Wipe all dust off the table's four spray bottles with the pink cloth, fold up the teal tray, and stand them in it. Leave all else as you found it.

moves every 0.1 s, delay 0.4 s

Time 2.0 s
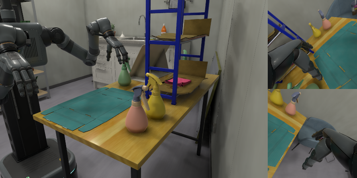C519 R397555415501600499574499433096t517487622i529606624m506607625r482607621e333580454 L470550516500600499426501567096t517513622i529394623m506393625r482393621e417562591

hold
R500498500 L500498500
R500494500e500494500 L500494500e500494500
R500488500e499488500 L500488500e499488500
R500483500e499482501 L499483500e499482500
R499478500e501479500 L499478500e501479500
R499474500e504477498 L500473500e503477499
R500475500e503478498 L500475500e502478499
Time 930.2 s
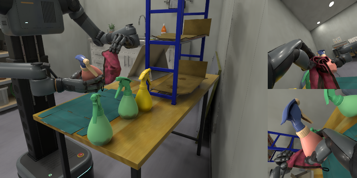C519 R453554450562480576577531445074t517503623i528590625m506596624r483593621e318537444 L471532479454558433501576565001t514470623i523453624m506452625r488455620e439525593

R496521499485501503500 L502508501516498504500t506472489i499516492m500509495r500499500
R496527498487501503500 L504510501520496506500t505480493i499512494m500507496r500498501
R497533499491501502500 L506513501525495507500t505483495i499510496m500506497
R499530499495500501500 L507513500524495506500t505479493i499512494m500508496e519479490
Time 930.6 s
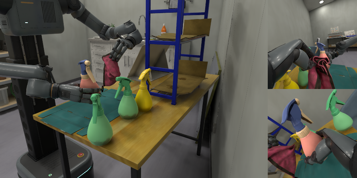C519 R450571447564521574574508433074t517503623i528590625m506596624r483593621e316531435 L471539479444572459493545589001t514470623i523453624m506452625r488457619e450514594

R500524498 L506510500519496504500t506475492i499514494
R499516498 L503505500511498502500t507472489i499515492m500510495r500501499
R498511500500501501500 Lt507472490i499515493
R499506501t503540495 Lt506480493i499510495m500507496r500499500
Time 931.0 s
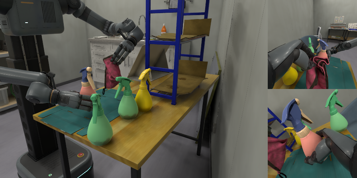C519 R449583447564535568573499432074t517503623i528590625m506596624r483593621e319532435 L472544480439577479485514598001t513471623i523453624m506452625r488455620e458506591

R499504501 Lt505484495i499508496m500506497r500498501
R500504500
R500504500 Lt505483496
hold
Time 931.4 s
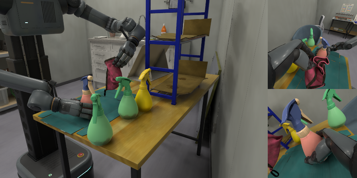C519 R449590446564536568573499431074t517503623i528590625m506596624r483593621e322530431 L474547480437577488482500598001t513471623i523454623m506452625r488456619e460504589

hold
R499503500
hold
R500500499500500500500
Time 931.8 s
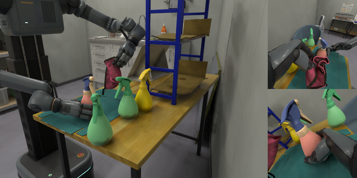C519 R449590446564536568573499431074t519502623i528590625m506596624r483592621e323530430 L473546480437577488482500598002t513471623i523454623m506452625r488454620e460504589

Rt499540495r500494500
hold
hold
Rt499530498i499484500m500485500r500495500
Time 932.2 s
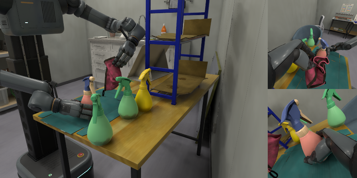C519 R449590446564536567573499431074t519502623i528590625m506596624r483592621e323530431 L473546480437577488482500598002t513471623i523454623m506452625r488454620e460504589

Rt500510500i500494500m500495500r500498500
Rt500499500i500501500m500501500r500501500
Rt500499500i500501500m500501500r500501500
Rt500498500i500501500m500501500r500502500
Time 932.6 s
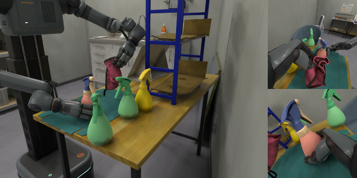C519 R449590446564537567573499431074t518502623i528590625m506596624r483592621e323530431 L473546480437577488482500598002t513471623i523454623m506452625r488454620e460504589

Rt500498500i500501500m500502500r500502500
Rt499494500i500505500m500505500r500505500
Rt498490499i501511500m500509500r499508500
Rt498488498i501511499r499510500
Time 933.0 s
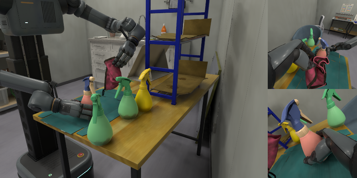C519 R449590446564536567573499431079t519500623i528593624m506598624r483594621e323530431 L473546480437577488482500598002t513471623i523454623m506452625r488454620e460504589

Rt499493499m500504500r499508500
R500500501i500502499r499506500
hold
Rr500503500
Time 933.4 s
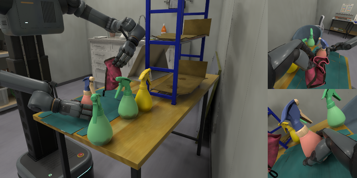C519 R449590446564536567573499431091t518494623i528599625m506603624r483599621e323530430 L473546480437577488482500598002t513471623i523454623m506452625r488454620e460504589

R500501500t500502500i500504498r500502500
R499502500501500500500i501505498
Rt500501500
Ri500504498
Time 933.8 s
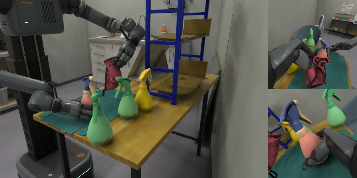C519 R449590446564536567573499431096t517486621i529603624m506607624r482607621e323530431 L473546480437577488482500598002t513471623i523454623m506452625r488454620e460504589

Ri500502499r500499500
hold
L500500500
hold
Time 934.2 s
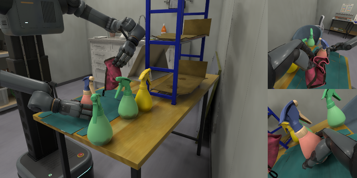C519 R449590446565536568573499431096t517488622i529603624m506607624r482608621e323529430 L473546480437577488482500598002t513471623i523454623m506452625r488454620e460504589

hold
R499501500r500499500
R497500498
R493499494r500498500
R489497489
R485495485
R482491481r500501500
R480487479
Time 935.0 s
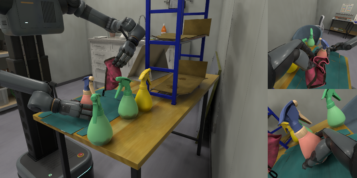C519 R448590446564536568573499431096t517488622i529602625m506607624r482607621e323528428 L473547480437577488482500598002t513471623i523454623m506452625r488454620e460504589

R482481480
R485478484
R491485491
R497495497
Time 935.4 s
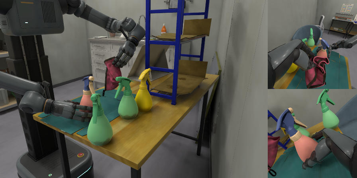C519 R441587439564536568572499431096t517488622i529602625m506607624r482607621e318521422 L473546480437577488482500598002t513471623i523454623m506452625r488454620e460504589

R500499500
hold
hold
hold
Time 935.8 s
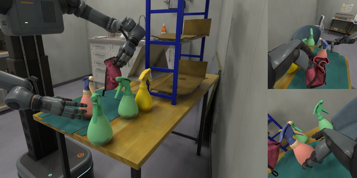C519 R436581433564536568572500431096t517488622i529602625m506607624r482607621e313515418 L473546480437577488482500598002t513471623i523454623m506452625r488454620e460504589

hold
hold
hold
hold
hold
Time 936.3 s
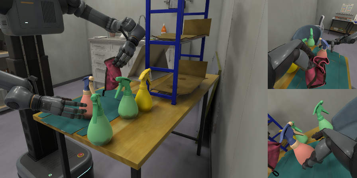C519 R436581433564536568573500431096t517488622i529602625m506607624r482607621e313515418 L473546480437577488482500598002t513471623i523454623m506452625r488454620e460504589

R501494500496499501500t500511502i500498500m500495500r500496500
R504487501493498503500t500516502i499493500m500490500r501490500
R503484501491498504500t500517501i499490499m500487500r501488500
R500480498488497505500t500506500m500487500r501488500
R499472493482497509500t500504500i499493499m500494500r501489500e490531549
R504461492476496511500i500497500m500494500r501493500e501520532
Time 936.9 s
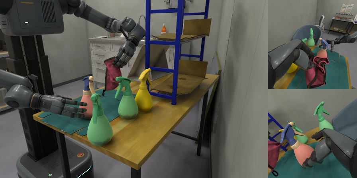C519 R437578433563540567574497432087t517496623i528598626m506602624r482602621e310518422 L473547480437577488482500598002t513471623i523454623m506452625r488454620e460504589

R505455491471496514500i500497500e509511512
R507450493468495515500i500499500e516501489
R507445493468493513500
R506445494471490511500
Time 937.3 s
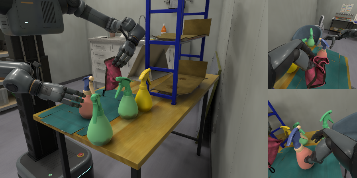C519 R437567431553563556578490438068t517505624i527588625m506591624r484588621e305532442 L473546480437577488482500598002t513471623i523454623m506452625r488454620e460504589

R504446494478484505500
R502447494486477499500
R500452494495471495500
R500455495500468493500e504468472
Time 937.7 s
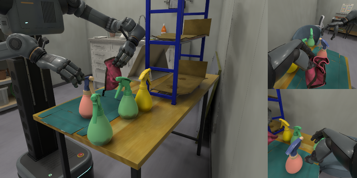C519 R438546427535591524586480453065t517506624i527587624m506588624r484588621e312529432 L473546480437577488482500598002t513471623i523454623m506452625r488454620e460504589

R502465500500466494500e516483483
R506483510497465497500e527489486
R511504519492465501500
R514521526486466504500
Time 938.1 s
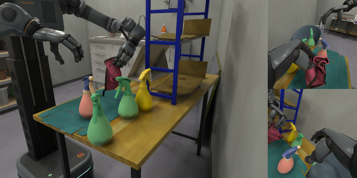C519 R438527424530593522595472487065t517506624i527587624m506588624r484588621e313516419 L473546480437577488482500598002t513471623i523454623m506452625r488454620e460504589

R515531530483466506500
R515535532482467507500
R513531528484472506500
R509524522487478504500
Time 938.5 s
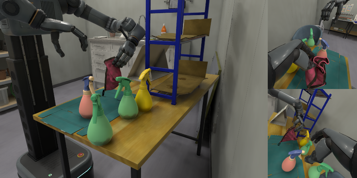C519 R441523430518595526588473538065t517506624i527587624m506588624r484588621e323510412 L473546480437577488482500598002t513471623i523454623m506452625r488454620e460504589

R505514512492487502500
R501505505497495501500
hold
hold
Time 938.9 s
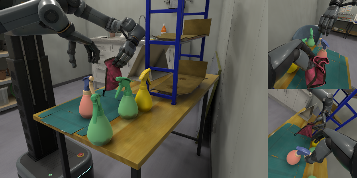C519 R447538442501600503561497579065t517506624i527587624m506588624r484588621e347508411 L474547480437577488482500598002t513471623i523454623m506452625r488454620e460504589

hold
hold
R500510501500509500500t499505500i499494500m500495500r500495500
R500521502500517500500
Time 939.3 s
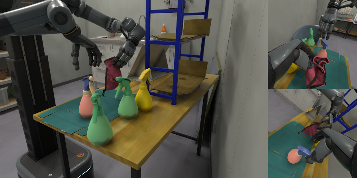C519 R447540443500600500557500582065t517506624i527587624m506588624r484588621e349507411 L473546480437577488482500598002t513471623i523454623m506452625r488454620e460504589

R499528503500513500500i499494500m500495500r500495500
R500529502t500504500i500495500m500495500r500495500
R500527501t500504500i500495500m500495500r500495500
R500522501t500504500i500495500m500495500r500495500
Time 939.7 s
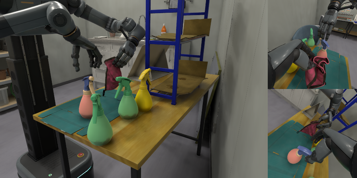C519 R447543443500600501564500577060t517508624i527584625m506585624r484585621e347508412 L474547480437577488482500598002t513471623i523454623m506452625r488454620e460504589

R500517501t500504500i500495500m500495500r500495500
R499512500t500504500i500495500m500495500r500495500
R499506500t500504500i500495500m500495500r500495500
Rt500504500i500496500m500496500r500495500
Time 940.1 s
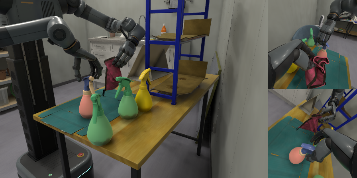C519 R447555444500600501570500572048t517513624i526577625m506578624r485578621e344514415 L473547480437577488482500598002t513471623i523454623m506452625r488454620e460504589

Rt500504500i500496500m500496500r500495500
R500500500t500505500i500496500m500496500r500495500
Rt500505500i500496500m500496500r500495500
Rt500505500i500496500m500496500r500495500
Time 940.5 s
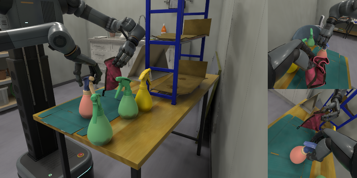C519 R447559444500600501570500572037t517518624i526571625m506572624r485572621e344515415 L473546480437577488482500598002t513471623i523454623m506452625r488454620e460504589

Rt500505500i500496500m500496500r500495500
Rt500505500i500495500m500496500r500495500
Rt500505500i500495500m500496500r500495500
Rt500505500i500495500m500496500r500495500
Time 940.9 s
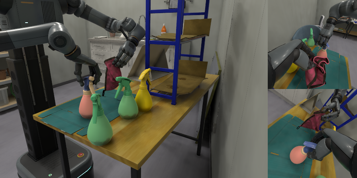C519 R447559444500600501570500572028t517523624i525567625m506568624r486567621e344515415 L473546480437577488482500598002t513471623i523454623m506452625r488454620e460504589

Rt500505500i500495500m500496500r500495500
Rt500501500i500500499m500495500r500495500
Ri500501499m500495500r500500499
Rm500495500r500501500
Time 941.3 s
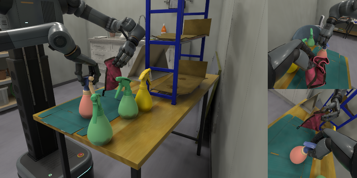C519 R447559444500600501570500572017t517528624i525561625m506563624r486560621e344515415 L473546480437577488482500598002t513471623i523454623m506452625r488454620e460504589

Rt501510497i500496499m500499499r500499500
Rt502524493i499489497m500496498r500498499
R500498500t504535486i499482494m500492496r500495498 L499501500500499501500
R500489500t504536484i498480492m500490495r500495498 L496507499501494503500
